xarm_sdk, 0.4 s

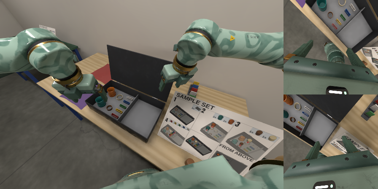R 407 -202 321, 25 2 -97, 8 -100 0, 72. L 414 138 311, 17 -3 -99, -17 -98 0, 110. Base. Head -12 48. Camera 130 -16 611, 65 -14 -74, -21 -98 0
right.set_servo_cartesian([406.8, -201.8, 320.6, 180.0, -14.6, 4.9])
right.set_gripper_position(557)
left.set_servo_cartesian([413.8, 138.4, 310.8, -180.0, -9.9, -10.0])
left.set_gripper_position(850)
base.move(0.0, 0.0, 0.0)
head.move(-11.9, 48.0)

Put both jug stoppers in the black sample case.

right.set_servo_cartesian([406.7, -201.9, 320.5, 180.0, -14.6, 4.9])
left.set_servo_cartesian([413.8, 138.2, 310.8, -180.0, -9.9, -10.0])
base.move(-54.9, 3.9, -13.4)
